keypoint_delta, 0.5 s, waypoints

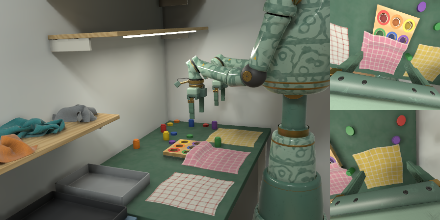R 279 397 1755, 0 100 0, 44 0 90, 110. L 124 372 1428, 0 100 0, 44 0 90, 110. Base. Camera 579, -1 24 97, 100 5 0

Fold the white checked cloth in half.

R502501505499500499499501499 L502500505500500499500499499 B499536506
